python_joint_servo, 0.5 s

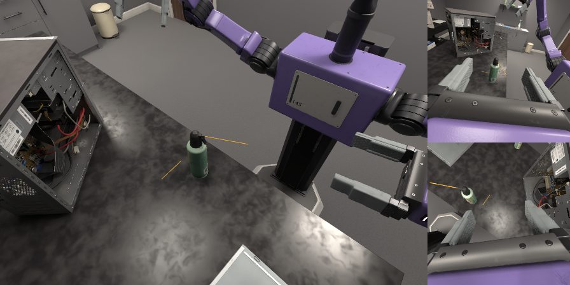R joints 153 67 82 80 62 134 -74, 444 -405 471, 55 24 -80, 66 -72 24, 94. L joints 153 57 41 96 39 -74 121, 486 150 399, 4 -99 -14, -100 -4 0, 94. Torso joints 717. Camera 798 117 729, -48 -41 -78, -63 78 -2
right.servo_j([2.669, 1.164, 1.429, 1.392, 1.083, 2.345, -1.298])
right.gripper.move(0.094)
left.servo_j([2.666, 0.997, 0.710, 1.675, 0.676, -1.297, 2.111])
left.gripper.move(0.094)
torso.move(0.717)

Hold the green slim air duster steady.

right.servo_j([2.671, 1.161, 1.427, 1.388, 1.082, 2.347, -1.301])
left.servo_j([2.666, 0.996, 0.712, 1.672, 0.676, -1.299, 2.114])
torso.move(0.665)
